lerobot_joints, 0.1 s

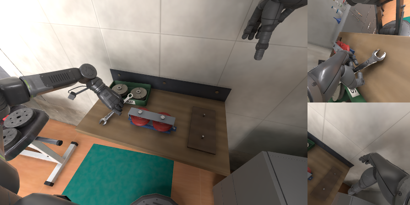R joints 116 37 -74 99 -99 100 -120, 472 -160 1264, 0 0 -100, 100 0 0, 96, tips 15 -12 123, 21 106 124, 4 106 125, -13 107 122, -28 104 102. L joints 83 61 -100 82 130 -70 -117, 449 293 896, 23 -10 -97, 49 87 2, 13, tips 17 -27 106, 18 -67 107, 6 -44 74, -10 -40 66, -21 -39 60. Torso joints 322. Base. Head 14 46. Camera 81 -1 1415, 66 18 -73, 24 -97 -2
{"right_j1.pos": 115.8, "right_j2.pos": 36.7, "right_j3.pos": -74.1, "right_j4.pos": 99.1, "right_j5.pos": -99.1, "right_j6.pos": 100.2, "right_j7.pos": -120.2, "right_grip.pos": 100, "right_thumb_x.pos": 14.9, "right_thumb_y.pos": -12.0, "right_thumb_z.pos": 123.1, "right_index_x.pos": 21.1, "right_index_y.pos": 105.7, "right_index_z.pos": 124.2, "right_middle_x.pos": 3.9, "right_middle_y.pos": 106.3, "right_middle_z.pos": 125.3, "right_ring_x.pos": -12.5, "right_ring_y.pos": 106.7, "right_ring_z.pos": 121.6, "right_little_x.pos": -28.2, "right_little_y.pos": 104.4, "right_little_z.pos": 102.2, "left_j1.pos": 83.1, "left_j2.pos": 60.8, "left_j3.pos": -99.8, "left_j4.pos": 81.5, "left_j5.pos": 129.6, "left_j6.pos": -69.6, "left_j7.pos": -116.9, "left_grip.pos": 14, "left_thumb_x.pos": 17.1, "left_thumb_y.pos": -26.8, "left_thumb_z.pos": 106.3, "left_index_x.pos": 17.5, "left_index_y.pos": -66.8, "left_index_z.pos": 107.4, "left_middle_x.pos": 6.2, "left_middle_y.pos": -43.7, "left_middle_z.pos": 74.0, "left_ring_x.pos": -9.5, "left_ring_y.pos": -40.3, "left_ring_z.pos": 65.7, "left_little_x.pos": -21.0, "left_little_y.pos": -39.4, "left_little_z.pos": 59.8, "t1.pos": 322.2, "forward.pos": 0.0, "left.pos": 0.0, "turn_left.pos": 0.0, "pan.pos": 14.0, "tilt.pos": 45.9}

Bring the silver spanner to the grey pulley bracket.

{"right_j1.pos": 115.8, "right_j2.pos": 36.7, "right_j3.pos": -74.1, "right_j4.pos": 99.1, "right_j5.pos": -99.1, "right_j6.pos": 100.3, "right_j7.pos": -120.2, "right_grip.pos": 100, "right_thumb_x.pos": 14.9, "right_thumb_y.pos": -12.0, "right_thumb_z.pos": 123.1, "right_index_x.pos": 21.1, "right_index_y.pos": 105.6, "right_index_z.pos": 124.2, "right_middle_x.pos": 3.9, "right_middle_y.pos": 106.3, "right_middle_z.pos": 125.3, "right_ring_x.pos": -12.6, "right_ring_y.pos": 106.7, "right_ring_z.pos": 121.6, "right_little_x.pos": -28.2, "right_little_y.pos": 104.3, "right_little_z.pos": 102.2, "left_j1.pos": 83.1, "left_j2.pos": 60.5, "left_j3.pos": -99.8, "left_j4.pos": 81.2, "left_j5.pos": 129.6, "left_j6.pos": -70.2, "left_j7.pos": -117.3, "left_grip.pos": 14, "left_thumb_x.pos": 17.0, "left_thumb_y.pos": -26.0, "left_thumb_z.pos": 106.2, "left_index_x.pos": 17.6, "left_index_y.pos": -66.7, "left_index_z.pos": 107.3, "left_middle_x.pos": 6.2, "left_middle_y.pos": -43.7, "left_middle_z.pos": 73.9, "left_ring_x.pos": -9.6, "left_ring_y.pos": -40.3, "left_ring_z.pos": 65.2, "left_little_x.pos": -20.8, "left_little_y.pos": -39.4, "left_little_z.pos": 59.9, "t1.pos": 322.2, "forward.pos": 0.0, "left.pos": 0.0, "turn_left.pos": 0.0, "pan.pos": 14.0, "tilt.pos": 45.9}
